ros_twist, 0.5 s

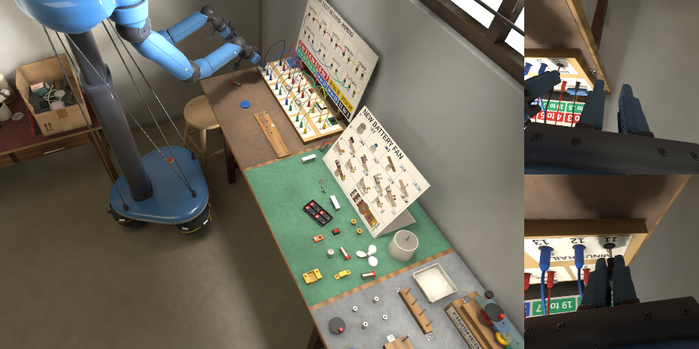R 658 78 68, 62 17 -77, -27 96 0, 10. L 587 223 120, 62 -17 -77, 27 96 0, 21. Base. Camera 40 -1481 1339, 22 56 -80, 93 -37 0

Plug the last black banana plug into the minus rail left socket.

right_twist: {linear: {x: 0.000, y: 0.000, z: -0.027}, angular: {x: 0.00, y: 0.00, z: 0.00}}
right_gripper: {position: 0.000}
left_twist: {linear: {x: 0.000, y: 0.000, z: 0.000}, angular: {x: 0.00, y: 0.00, z: 0.00}}
left_gripper: {position: 0.021}
cmd_vel: {linear: {x: 0.000, y: 0.000}, angular: {z: 0.000}}
